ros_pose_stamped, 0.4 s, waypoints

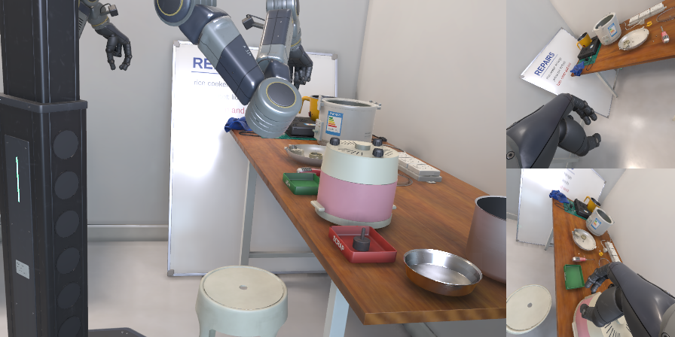R 386 -314 312, 0 -1 -100, 100 9 0, 30, tips 15 24 124, 24 69 126, 6 69 125, -10 40 66, -21 39 60. L 386 310 313, 0 0 -100, -100 9 0, 23, tips 15 -28 124, 24 -66 126, 7 -66 125, -10 -40 66, -22 -39 60. Base. Camera -731 -883 460, 83 48 -28, 52 -85 9
right_pose: {position: {x: 0.3860, y: -0.3137, z: 0.3116}, orientation: {x: 0.676, y: 0.737, z: -0.002, w: 0.002}}
right_gripper: {position: 0.0298}
right_thumb: {thumb_x: 0.0147, thumb_y: 0.0243, thumb_z: 0.1239}
right_index: {index_x: 0.0241, index_y: 0.0689, index_z: 0.1255}
right_middle: {middle_x: 0.0064, middle_y: 0.0694, middle_z: 0.1252}
right_ring: {ring_x: -0.0095, ring_y: 0.0402, ring_z: 0.0658}
right_little: {little_x: -0.0209, little_y: 0.0387, little_z: 0.0596}
left_pose: {position: {x: 0.3858, y: 0.3103, z: 0.3135}, orientation: {x: 0.675, y: -0.738, z: 0.000, w: 0.000}}
left_gripper: {position: 0.0234}
left_thumb: {thumb_x: 0.0154, thumb_y: -0.0278, thumb_z: 0.1242}
left_index: {index_x: 0.0241, index_y: -0.0663, index_z: 0.1259}
left_middle: {middle_x: 0.0065, middle_y: -0.0660, middle_z: 0.1247}
left_ring: {ring_x: -0.0102, ring_y: -0.0400, ring_z: 0.0661}
left_little: {little_x: -0.0216, little_y: -0.0386, little_z: 0.0598}
base: {forward: 0.0000, left: 0.0000, turn_left: 0.000}

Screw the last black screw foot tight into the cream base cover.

finished: true
